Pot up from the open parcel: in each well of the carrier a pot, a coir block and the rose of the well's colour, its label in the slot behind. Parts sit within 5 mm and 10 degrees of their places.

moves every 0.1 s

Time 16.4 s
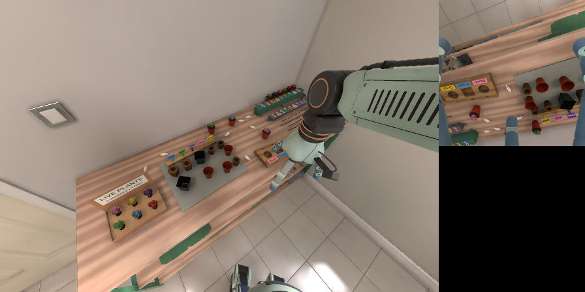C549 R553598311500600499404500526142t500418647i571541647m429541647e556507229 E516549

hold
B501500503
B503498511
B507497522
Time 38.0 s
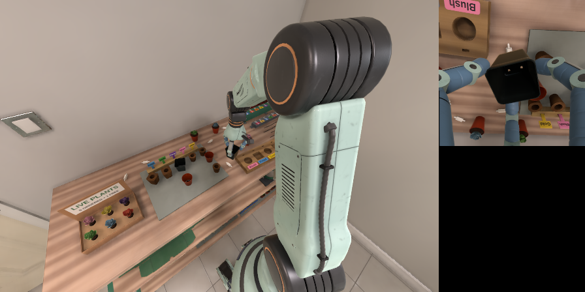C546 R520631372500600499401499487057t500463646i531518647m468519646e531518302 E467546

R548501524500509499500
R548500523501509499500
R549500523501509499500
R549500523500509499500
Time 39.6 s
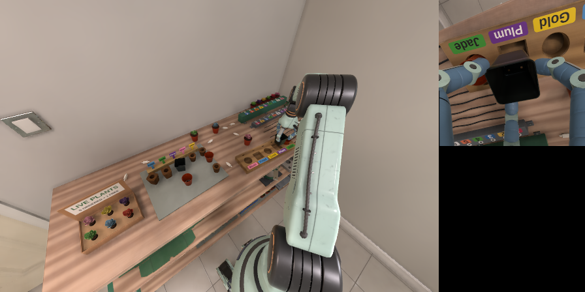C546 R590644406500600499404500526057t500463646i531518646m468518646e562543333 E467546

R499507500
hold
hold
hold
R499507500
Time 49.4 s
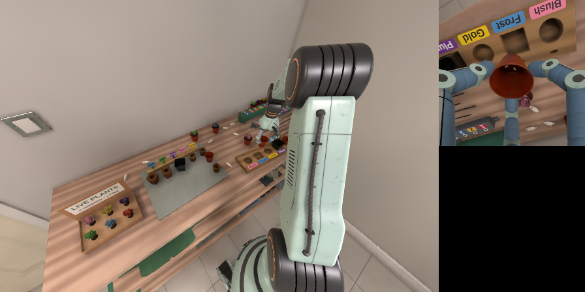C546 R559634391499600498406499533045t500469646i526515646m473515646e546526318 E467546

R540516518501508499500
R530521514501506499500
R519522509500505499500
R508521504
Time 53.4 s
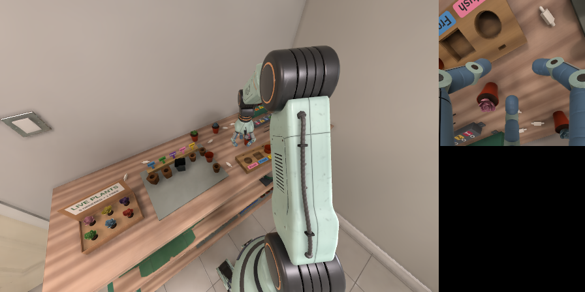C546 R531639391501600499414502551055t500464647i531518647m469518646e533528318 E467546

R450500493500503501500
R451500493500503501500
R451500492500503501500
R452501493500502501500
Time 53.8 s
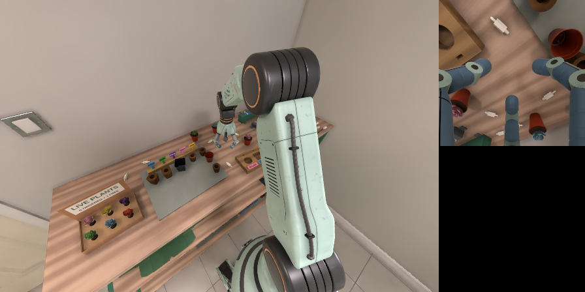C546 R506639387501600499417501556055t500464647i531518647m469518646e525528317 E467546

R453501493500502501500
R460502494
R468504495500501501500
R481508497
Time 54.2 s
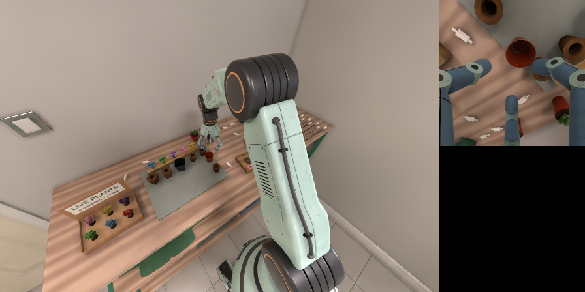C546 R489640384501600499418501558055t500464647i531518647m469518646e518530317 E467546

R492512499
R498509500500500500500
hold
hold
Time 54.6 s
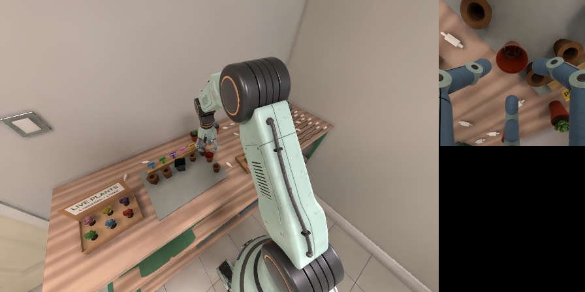C546 R486643384501600499419501558055t500464647i531518647m469518646e516532318 E467546

hold
R500509500t500496500i504502500m496502500
R500519500
R500526500
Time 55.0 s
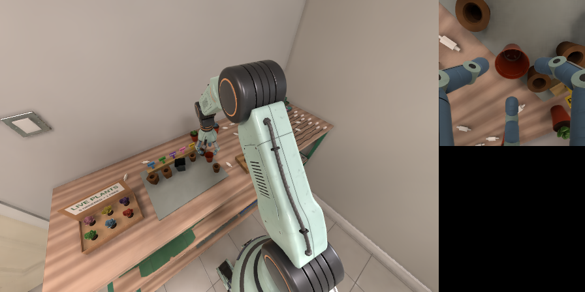C546 R486649384501600499419501558062t500461647i534519647m466519646e516534320 E467546

R500527500
R500523500t500499500
R500516500
R500509500
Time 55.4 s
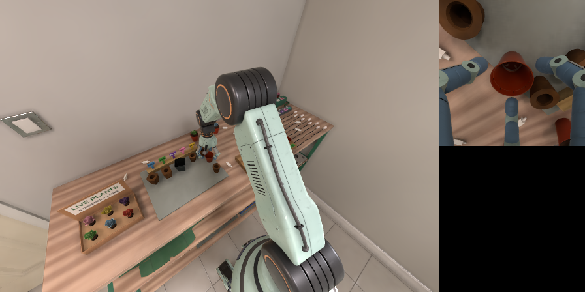C546 R487657384501600499419501558063t500460647i534520647m466520646e514538323 E467546

hold
R500500500
hold
Rt500506500i495497500m505497500
Rt500501500i498499500m502499500
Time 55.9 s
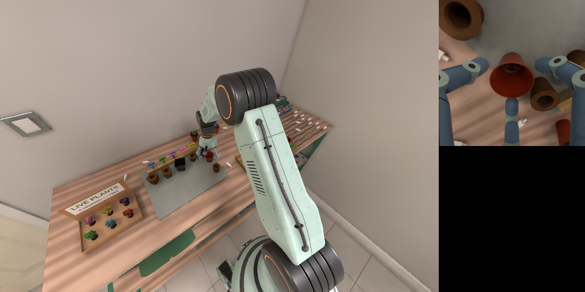C546 R487658384501600499419501558059t500463647i532519647m467519646e514538324 E467546

Rt500505499i494496499m506496499
Rt500505500i496498500m504498500
Rt500505500i496498500m504498500
Rt500504501i496498501m503498501
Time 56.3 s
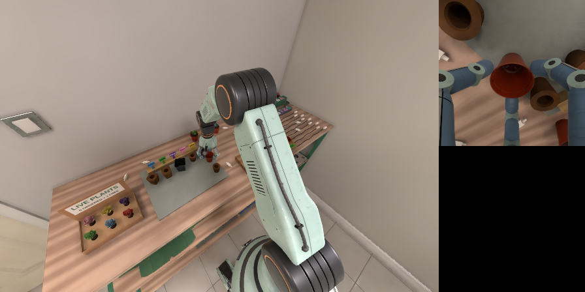C546 R487658384501600499419501558050t500467646i528516646m471517646e514538324 E467546

Rt500505500i496498500m504498500
Rt500501500i499499500m501499500
Rt500504498i495497498m505497498
Rt500504498i494497497m507496497
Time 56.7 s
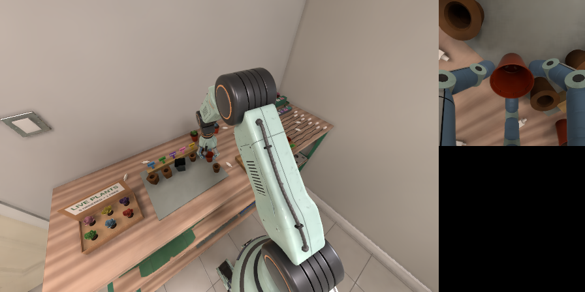C546 R487658384501600499419501558046t500469646i527515647m473516646e514538324 E467546

R500499500t500506499i493496498m508496498
R501491500t500505499i493497498m507496498
R503481500
R510474499
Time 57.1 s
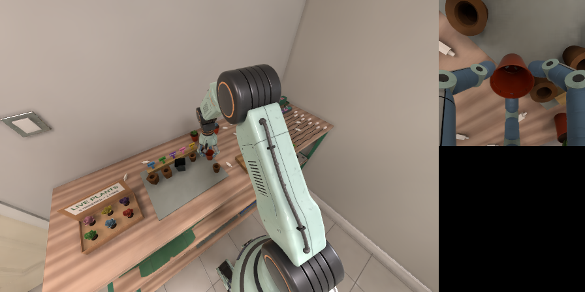C546 R487654384501600499419501558045t500470647i526515646m473516646e515536322 E467546

R519471498
R531475497
R542481496
R547488495
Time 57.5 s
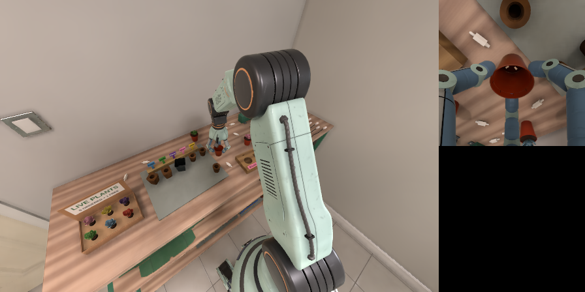C546 R503642382500600499419500558045t500470646i526515646m473516646e522529316 E467546

R550493495
R550498496
R549500496
R549501496
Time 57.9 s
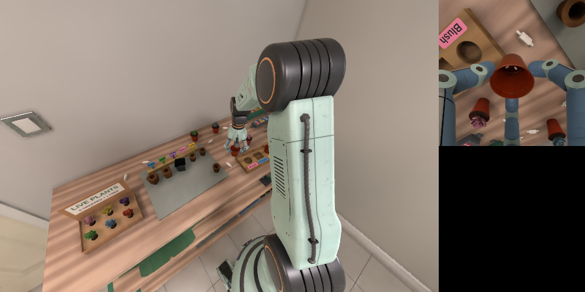C546 R522641381500600499419500558045t500470646i526515646m473516646e531524313 E467546

R547501496
R540502496
R533504497
R519509498
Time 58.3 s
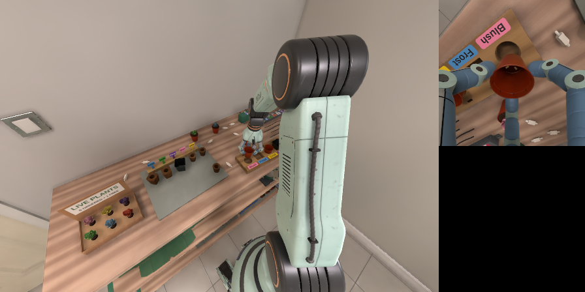C546 R541643379500600499419500558045t500470646i526515646m473515646e538523313 E467546

R508512499
R502508500
R500503500
hold
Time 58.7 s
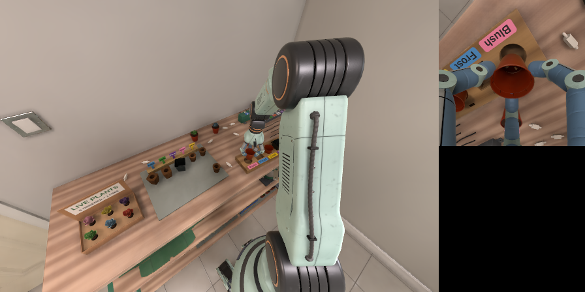C546 R542646379500600499419501558045t500470646i526515646m473515646e538524315 E467546

hold
R499508500
R499516500501500500500
R499520500
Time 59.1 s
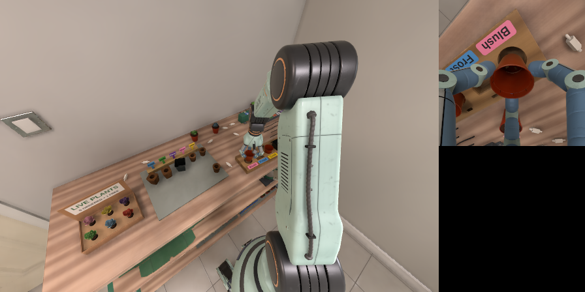C546 R541650379500600500419500558045t500470646i526515646m473515646e538526316 E467546

R500520500
R500517499
R500512500
R500507500
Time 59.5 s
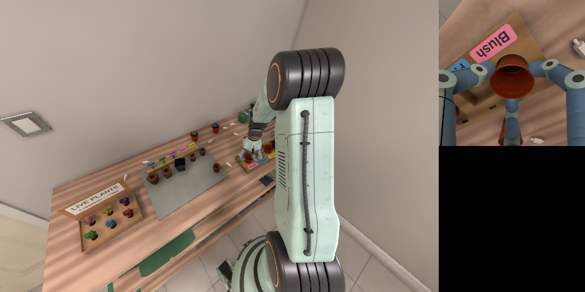C546 R541657379500600500419500558045t500470646i526515646m473515646e538529320 E467546

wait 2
Rt500504499i495498499m505497499
Rt500501500i498499500m502499500
Rt500499500i501501500m499501500
Rt500497500i503501500m497502500
Rt500496500i504502500m496502500
hold
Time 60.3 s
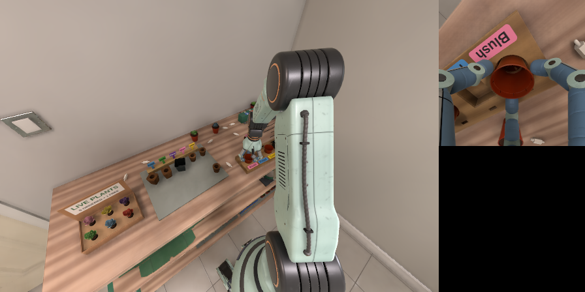C546 R541657379500600500419500558052t500466647i529517647m470517647e538529321 E467546

Rt500497500m499501500
hold
R500498500
R500490500
R498480500m499500500
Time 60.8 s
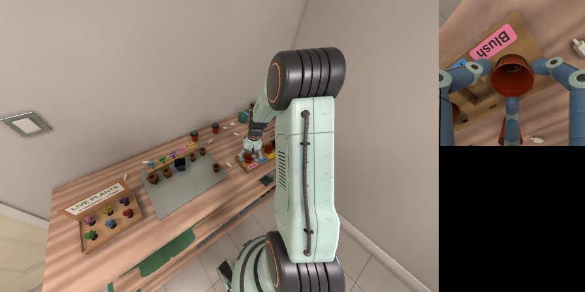C546 R541655379500600500419500558055t500464647i530517647m469518647e538528319 E467546

R491472499500501499500
R481469498500502499500
R468473496500503500500
R457479496500503501500
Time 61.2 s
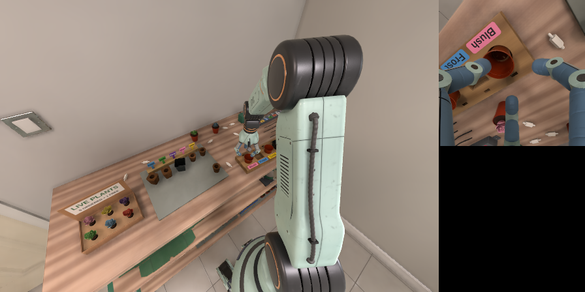C546 R535644378501600500420501560055t500464647i530517647m469518647e535523312 E467546

R451486496500504501500
R449491495499504500500
R449495495499504500500
R449497495500504501500
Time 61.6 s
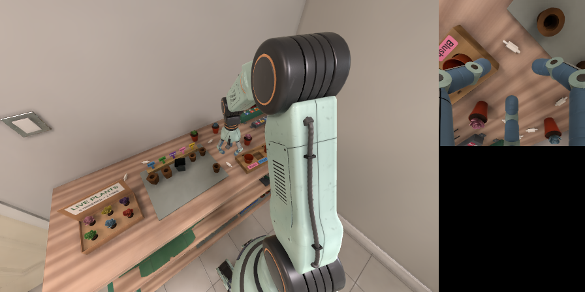C546 R514639376502600500423501564056t500464647i530517647m469518647e528522309 E467546

R448498495500504501500
R448499495499504501500
R449500496499504501500
R449501496500505501500
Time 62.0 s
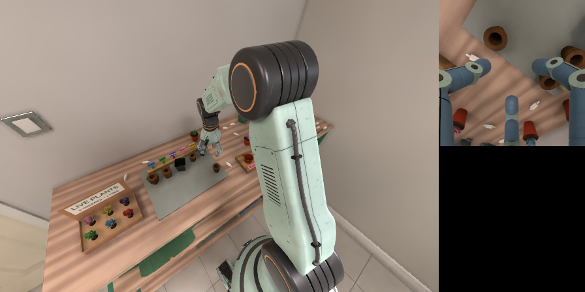C546 R489638373502600499428502570056t500464647i530517647m469518647e519525309 E467546

R448501495500505501500
R449501494500504501500
R450501495500503501500
R451501496500503501500
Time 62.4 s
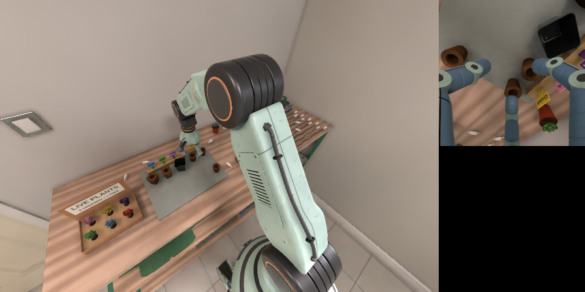C546 R466638371501600499433501574056t500464647i530517647m469518647e509530311 E467546

R457501496500502501500
R464503496500502501500
R477508498
R489512500
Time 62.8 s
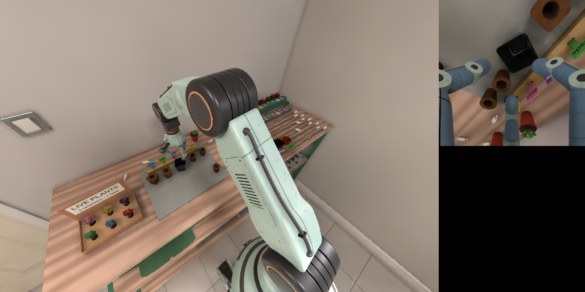C546 R451639370501600499435501576056t500464647i530518647m469518647e501536313 E467546

R497509500
R500503500
hold
hold
